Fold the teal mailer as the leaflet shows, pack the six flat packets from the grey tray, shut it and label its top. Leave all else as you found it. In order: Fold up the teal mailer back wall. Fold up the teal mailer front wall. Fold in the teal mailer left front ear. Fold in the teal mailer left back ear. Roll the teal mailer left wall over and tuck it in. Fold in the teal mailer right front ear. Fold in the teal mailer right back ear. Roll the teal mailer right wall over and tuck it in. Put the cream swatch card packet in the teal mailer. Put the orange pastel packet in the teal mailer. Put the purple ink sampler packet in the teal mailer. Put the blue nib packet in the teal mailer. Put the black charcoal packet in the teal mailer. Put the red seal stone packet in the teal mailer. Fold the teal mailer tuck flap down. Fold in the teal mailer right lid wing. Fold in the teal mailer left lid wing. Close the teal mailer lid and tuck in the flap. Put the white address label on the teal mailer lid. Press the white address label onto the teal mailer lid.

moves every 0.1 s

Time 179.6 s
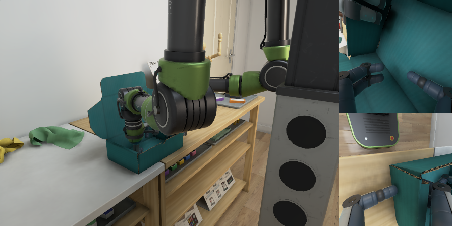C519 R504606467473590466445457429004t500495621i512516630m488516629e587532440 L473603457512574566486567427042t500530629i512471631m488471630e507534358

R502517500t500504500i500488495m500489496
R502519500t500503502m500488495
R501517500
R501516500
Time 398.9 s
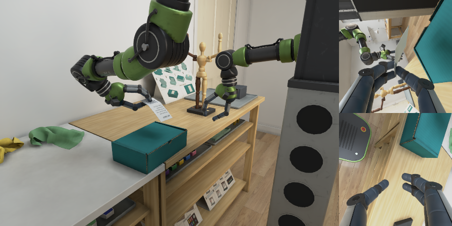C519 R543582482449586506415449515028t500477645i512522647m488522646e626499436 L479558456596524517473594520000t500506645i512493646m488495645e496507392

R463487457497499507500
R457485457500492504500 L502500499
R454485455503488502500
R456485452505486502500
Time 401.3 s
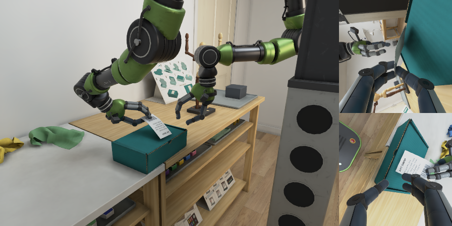C519 R512575453441581499419441499028t500477645i512522647m488522646e615507465 L478575457594529516468592522000t500506645i512493646m488495645e492504395

R463508500 L496509502505500508500
R464508499 L497509502506499509500
R466509500500500501500 L498509501507499511500
R469509500 L499509501508500511500
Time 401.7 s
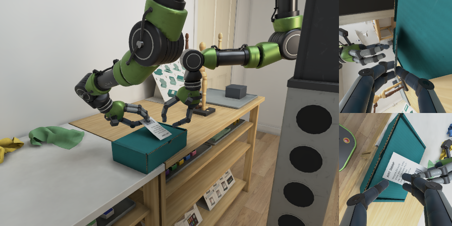C519 R499578453441581499419441499028t500477645i512522647m488522646e603510463 L476578458591537519459587528000t500506645i512493646m488495645e494506393

R475511500 L499509501508500511500
R482511499 L499509501507500511500
R490512499500499500500 L499506501505500508500
R496511499
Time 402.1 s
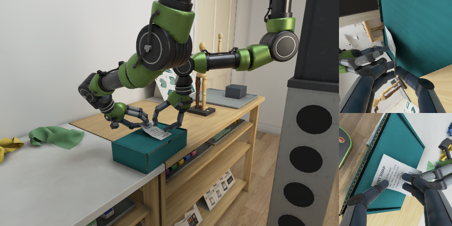C519 R492582453441581499419441499028t500477645i512522647m488522646e595511462 L476582458586546522449578535000t500506645i512493646m488495645e499508390

R500510500
R501509500
hold
hold
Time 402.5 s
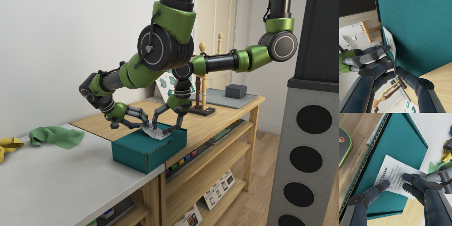C519 R492584453441581499419441499025t500479645i512522647m488522646e594512462 L475582458585547523448577536000t500506645i512493646m488495645e499508390

Rt500496501
hold
Rt500494502
hold
Rt500493503
hold
Rt500492503
Rt500492502
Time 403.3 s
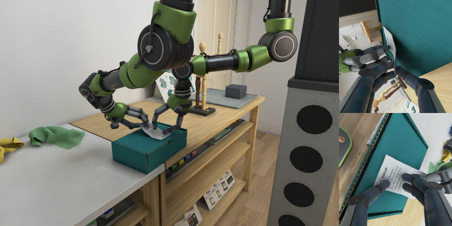C519 R492584453441581499419441499025t500480645i512522647m488522646e594512462 L475582458585547523448577536000t500506645i512493646m488495645e499508390

Rt500491502 L502500500
hold
Rt500491502
Rt500490502
hold
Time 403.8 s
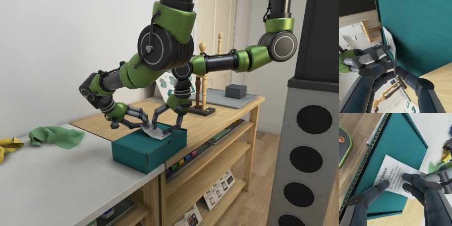C519 R491584453441581499419441498026t500479645i512522647m488522646e594512462 L476582458585547523448577536000t500506645i512493646m488495645e499508390

Lt500495498i500506498m500507497
Rt500490503 Lt500499500i500501500m500501500
Rt500489503 Lt500502500i500498500m500498500
Lt500503500i500497500m500497500
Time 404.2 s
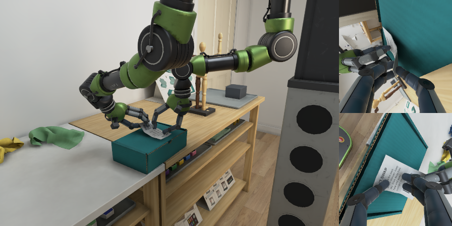C519 R491584453441581499419441498026t500478645i512522647m488522646e594512462 L476582458585547523448577536000t500507645i512493646m488494646e499508390

Lt500504500i500496500m500497500
Rt500489503 Lt500507500i500494500m500494500
Lt500508500
Rt500488503 Lt500507501m500495501
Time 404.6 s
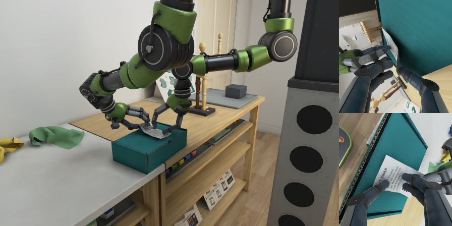C519 R491584453441581499419441498027t500478645i512522647m488522646e594512462 L476582458585547522448577536011t500515645i512487646m488488645e499508390

Rt500488502 Lt500505501i500498500
Lt500503501m500498501
L500499500
Lm500499500
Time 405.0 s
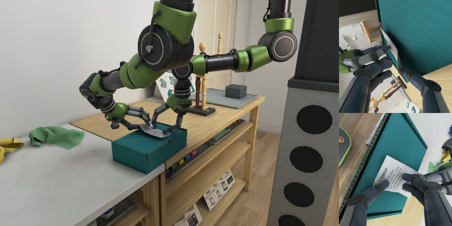C519 R491584453441581499419441499027t500478645i512522647m488522646e594512462 L476582458585547523448577536016t500519646i512485646m488486646e499508390

Rt500487503 L500498500
Lt500499500
L499499500
L497500500t500498500
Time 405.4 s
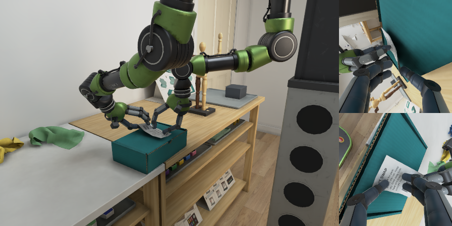C519 R491584453441581499419441499027t500477645i512522647m488522646e594512462 L475582458585547522448577536016t500518646i512485646m488485646e499508390

L495500501
L494499502
L492499503
L491498504t500499499
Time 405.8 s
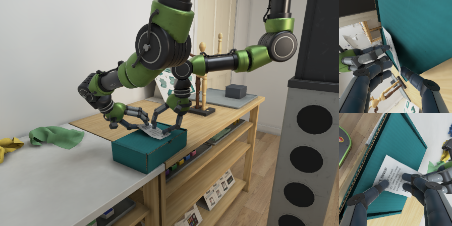C519 R491584453441581499419441498027t500478646i512522647m488522646e594512462 L474582459586547522448578536015t500517646i512485646m488485646e497507391

Rt500487502 L489498505
L489498504
Rt500486502 L489498504t500499499
L489497504
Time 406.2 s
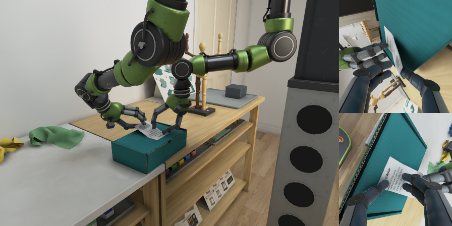C519 R491584453441581499419441498027t500478645i512522647m488522646e594512462 L471582460586547522448578536014t500516645i512485646m488485646e494506393

L487495505
L484493506
L480487507
Rt500485503 L474476510
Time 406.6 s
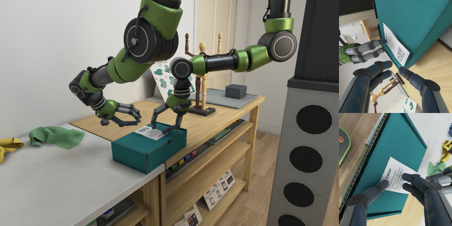C519 R491584453441581499419441498027t500477645i512522647m488522646e594512462 L465579462585547523448577536013t500515645i512485646m488485646e490504395

L473472505499496500500t500501500
L480479494497489499500
L489490483495483497500
L495495477493479496500
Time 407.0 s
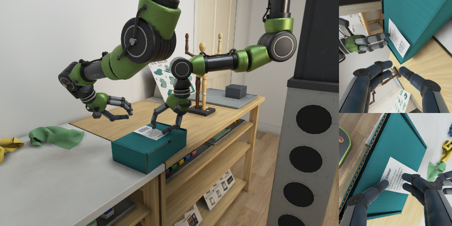C519 R491584453441581499419441498028t500477645i512522647m488522646e594512462 L458573461583547530445579528014t500516645i512485646m488485646e489504394

L497497475493478496500
L497497475493478497500
L497497475493479497500
L497496475493479497500
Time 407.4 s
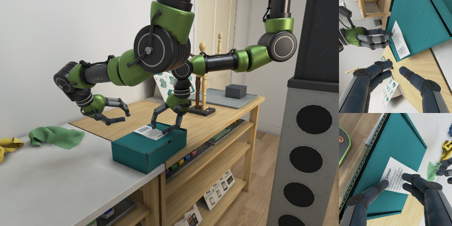C519 R491584453441580499420441498028t500477645i512522647m488522646e594512462 L457572452574547548444583504014t500516645i512485646m488485646e497508385

L497496475493479497500
L498496476494478497500
L498496476494478497500
L498496476494478497500
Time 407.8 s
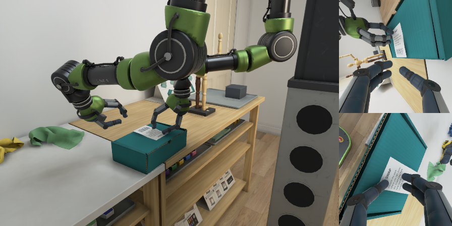C519 R491584453441581499420441498028t500477645i512522647m488522646e594512462 L455571445563549561448584487014t500516645i512485646m488485646e506511379

L497495476494478497500
Rt500485503 L497495476494479497500
L497495476493479497500
L497495476493478497500
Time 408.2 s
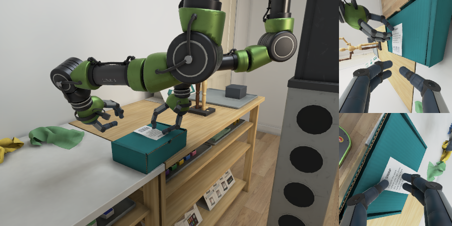C519 R491584453441581499420441498028t500477646i512522647m488522646e594512462 L453569436545552572458584466014t500516645i512485646m488485646e515512374

L497495476494478497500
L497495475494478497500
L497495476494478497500
Rt500484502 L497495476494478498500
